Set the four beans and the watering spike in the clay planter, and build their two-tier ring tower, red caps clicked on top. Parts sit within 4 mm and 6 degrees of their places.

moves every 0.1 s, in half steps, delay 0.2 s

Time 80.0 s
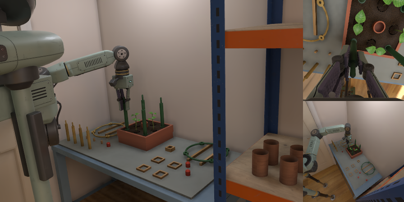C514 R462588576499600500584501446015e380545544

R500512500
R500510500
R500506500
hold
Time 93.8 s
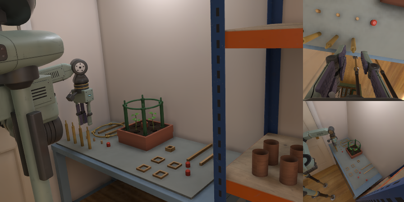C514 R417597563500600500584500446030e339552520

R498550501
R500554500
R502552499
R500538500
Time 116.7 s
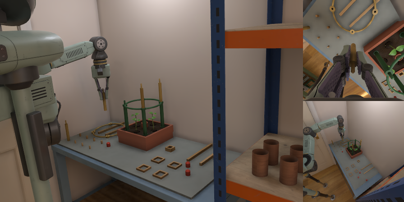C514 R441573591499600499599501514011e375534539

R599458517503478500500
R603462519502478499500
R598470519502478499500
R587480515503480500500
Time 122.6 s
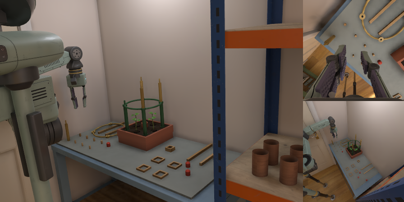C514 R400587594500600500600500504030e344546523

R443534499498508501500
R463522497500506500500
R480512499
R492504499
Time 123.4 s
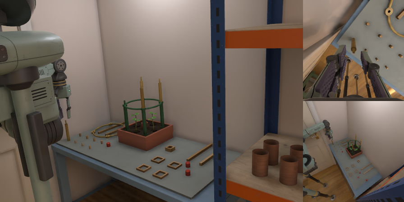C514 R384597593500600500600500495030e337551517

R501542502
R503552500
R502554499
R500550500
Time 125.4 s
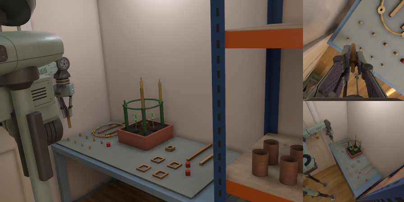C514 R392591591500600500599500490011e340548520

R600448478500520500500
R601450479500520500500
R602452478500520500500
R604450477500520500500
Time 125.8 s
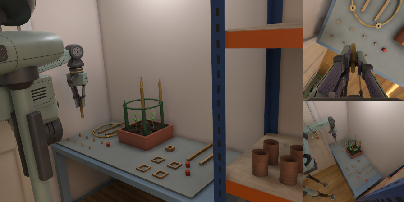C514 R413580587499600500597501476011e350540526

R602450478500520500500
R600450478500520500500
R602450478500520500500
R604452477500520500500
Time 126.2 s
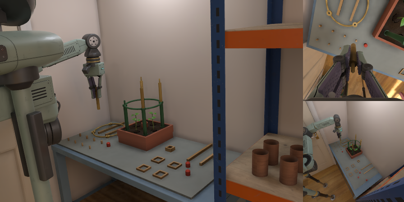C514 R434569582499600500593501462011e364534533

R598458479500518500500
R585470482500516500500
R569480485499514498500
R545494491499510498500
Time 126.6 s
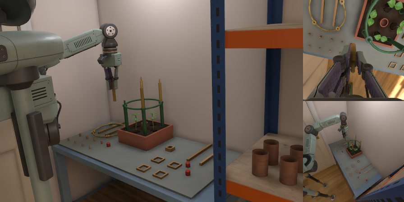C514 R455560578498600501587502450011e380529538

R529500494502506499500
R513502497
hold
hold
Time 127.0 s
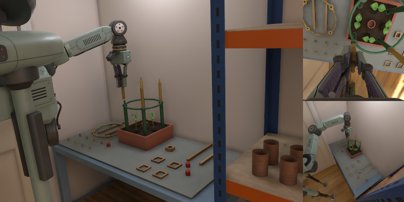C514 R462559576499600501584501446011e386529539

hold
R498502501
R500506500499500498500
R500508500
R500510500
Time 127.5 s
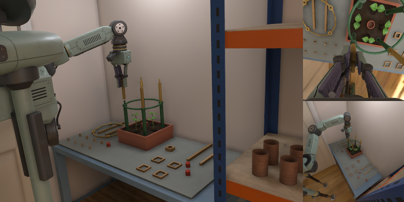C514 R462560577499600501584501446011e385529539

R500512500e496498498
R500512500
R500512500
R500512500
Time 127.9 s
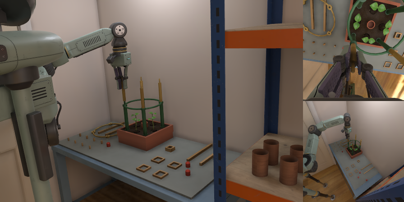C514 R462562577499600500584501446011e384529539

R500512500
R500510500
R500512500
R500510500
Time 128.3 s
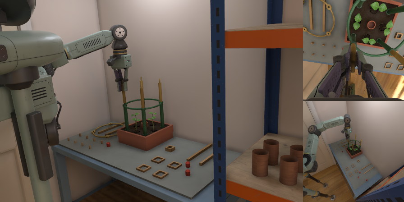C514 R462565577500600500584500446011e384531540

hold
hold
hold
R500500500500500500512
hold
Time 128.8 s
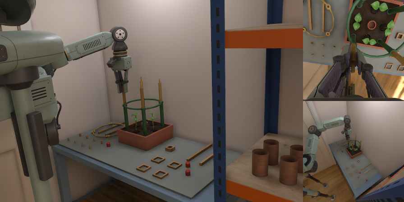C514 R462566576500600500584501446011e383531540

hold
hold
hold
hold
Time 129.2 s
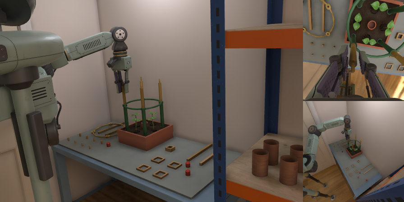C514 R462566576500600500584501446024e383531540

R500494500
R500484503
R504470507
R509456513
R514454522
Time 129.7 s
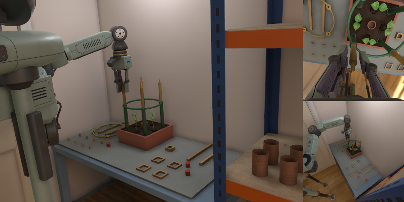C514 R462564577500600500584500446024e385530540

R519466534502502499500
R520492551
R518524564502502496500
R505556567502502496500
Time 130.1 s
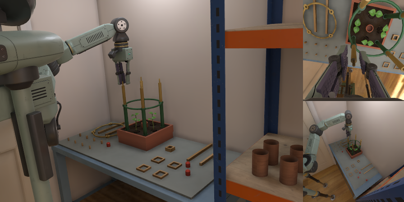C514 R465556583500600501584500445024e393528540

R484576564505502496500
R463588553505502496500
R448592534505502496500
R443594517503502495500
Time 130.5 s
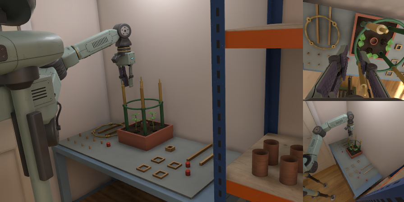C514 R464568596503600502583499444024e392536544

R444596506
R453590501
R462576499502500499500
R472558498
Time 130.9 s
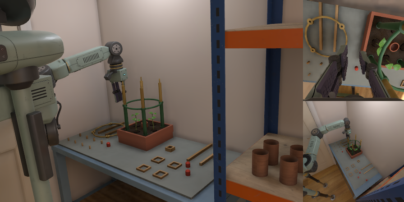C514 R453588599505600504582498443024e377546544

R482538497
R490520498
R496508498
hold
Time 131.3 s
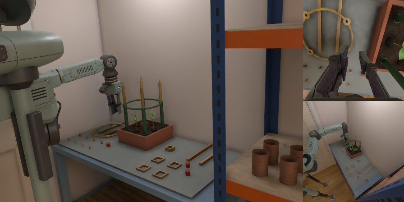C514 R448598599506600504582497443024e372551543

R500500500
hold
R501506502
R503516503
R502534506
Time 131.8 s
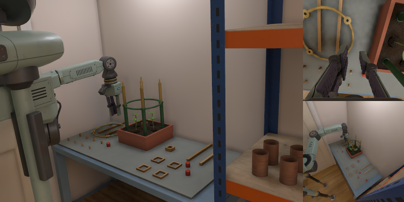C514 R447599599506600504582498443024e372551543

R505554509
R509572511
R510582515
R509580513501502502500
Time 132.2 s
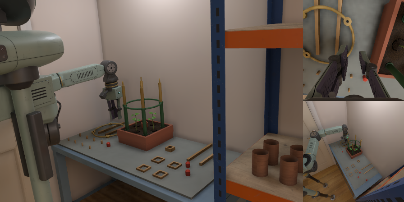C514 R448608600506600504582498443024e372556544

R506566510
R505544506
R503524503
R500510500500498500484
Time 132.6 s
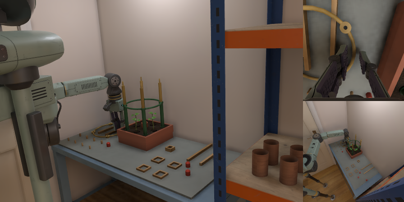C514 R450623603505600504582498442024e375563546

hold
R500502500
hold
hold
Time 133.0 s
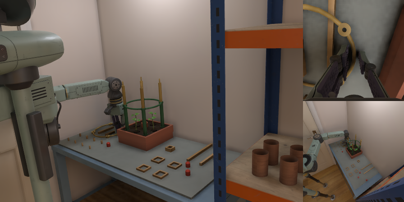C514 R450625603505600504582498443013e375564546

hold
hold
R502490499
R503478497
R505456496
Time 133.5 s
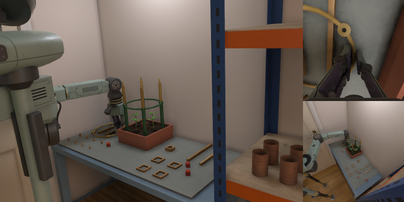C514 R450625603505600504582498443009e375564546

R508436493
R513416491
R515402490
R516394488
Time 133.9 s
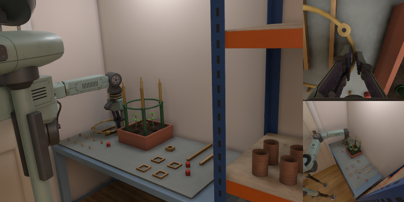C514 R451615602505600504582498443009e376557546

R518392487
R518394487498502501500
R520392486
R524392482
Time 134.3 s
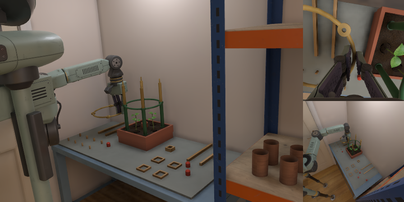C514 R455593599505600504582498443009e380546545

R526396481
R530398477498500501500
R535400473
R541404470500500503500
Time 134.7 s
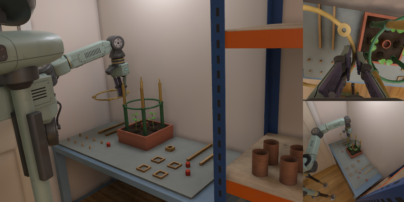C514 R460570596505600504582498442009e388535543

R544414468500500503500
R553432460
R559454455498500501500
R569478446497500503500
